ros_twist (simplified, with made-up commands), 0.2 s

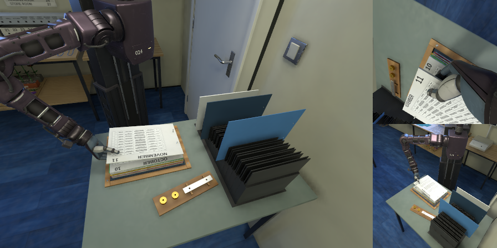R 274 -335 91, 82 57 -10, 0 -18 -98, 4, tips 12 30 104, 17 47 105, 4 46 105, -10 44 103, -24 44 92. Base. Camera 703 -518 660, -39 61 -70, 81 59 6

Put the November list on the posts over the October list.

twist: {linear: {x: -0.073, y: -0.096, z: -0.019}, angular: {x: -0.28, y: 0.32, z: -0.01}}
gripper: {position: 0.011}
thumb: {thumb_x: 0.001, thumb_y: -0.007, thumb_z: 0.001}
index: {index_x: 0.000, index_y: 0.008, index_z: 0.000}
middle: {middle_x: 0.000, middle_y: 0.008, middle_z: 0.000}
ring: {ring_x: -0.001, ring_y: 0.007, ring_z: 0.000}
little: {little_x: -0.001, little_y: 0.010, little_z: 0.000}
cmd_vel: {linear: {x: 0.000, y: 0.000}, angular: {z: 0.00}}
